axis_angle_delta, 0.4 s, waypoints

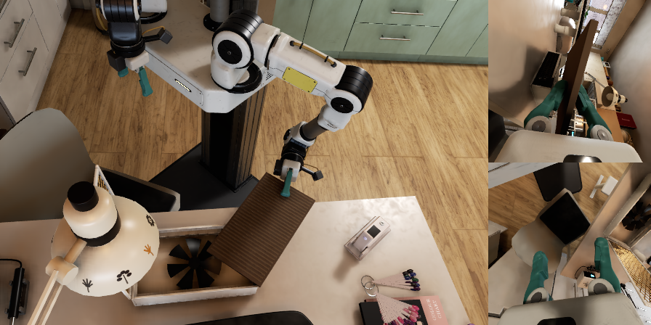R 272 54 358, 0 0 -100, 0 100 0, 72. L 107 429 101, 88 48 -4, 6 -2 100, 6. Camera 634 644 984, -48 -33 -81, -67 74 9

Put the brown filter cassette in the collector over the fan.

right position: 0.0 0.0 0.0; rotation: 0.90 0.44 -0.03 0.1
left position: 6.7 3.2 0.9; rotation: -0.01 0.09 -1.00 25.9; gripper: 0.0
